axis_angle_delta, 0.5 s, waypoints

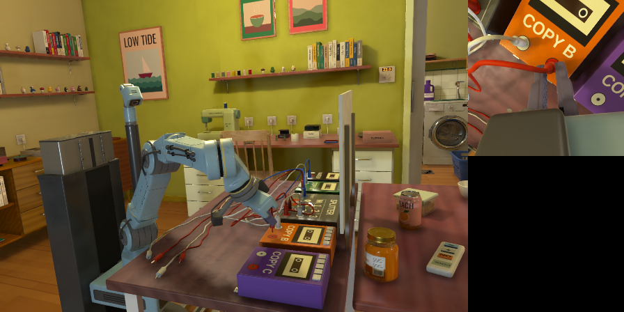R 630 -236 93, 39 42 -82, 72 -69 -1, 11. Base. Camera 853 -972 392, -37 91 -19, 93 36 -7

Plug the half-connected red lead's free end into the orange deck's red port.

position: -0.1 -0.1 -1.0; gripper: 0.0
